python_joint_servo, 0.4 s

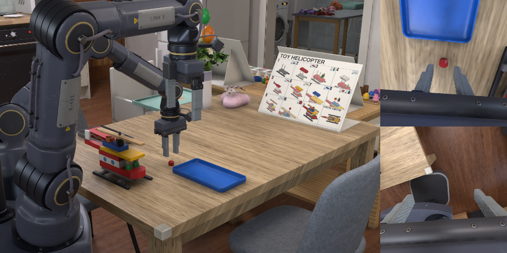R joints -24 5 -6 91 -19 91 19, 385 -203 357, 0 0 -100, 0 -100 0, 110. L joints -4 53 -17 70 -8 56 -76, 589 255 52, 0 0 -100, -96 -27 1, 36. Torso joints 465. Base. Camera -161 -1186 693, 47 82 -32, 87 -50 0
right.servo_j([-0.418, 0.090, -0.099, 1.581, -0.323, 1.583, 0.333])
right.gripper.move(0.110)
left.servo_j([-0.076, 0.934, -0.292, 1.227, -0.133, 0.974, -1.321])
left.gripper.move(0.036)
torso.move(0.465)
base.move(0.000, 0.000, 0.000)

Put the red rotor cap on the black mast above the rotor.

right.servo_j([-0.418, 0.091, -0.099, 1.580, -0.323, 1.583, 0.333])
left.servo_j([-0.056, 0.981, -0.286, 1.231, -0.135, 0.920, -1.320])
